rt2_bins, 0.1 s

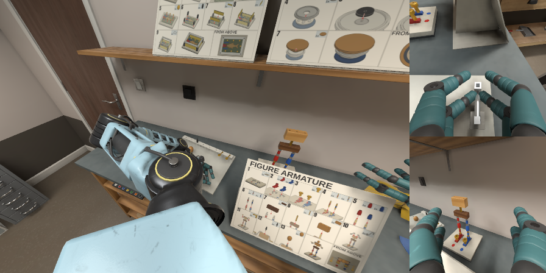R 642 164 337, 21 97 -8, 98 -21 0, 112, tips 19 -66 131, 19 66 131, -19 66 131, -19 -66 131. L 214 460 61, 50 -58 -64, -76 -65 -1, 22, tips 19 19 131, 19 -19 131, -19 -8 129, -19 9 128. Base. Head 72 38. Camera 79 85 653, 24 75 -62, 95 -30 0

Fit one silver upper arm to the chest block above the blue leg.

0 128 128 128 128 128 128 0 128 128 128 128 128 128 128 128 128 128 128 128 128 128 136 128 128 128 206 128 128 128 128 128 128 128 128 128 128 128 128 128 128 128 128 128
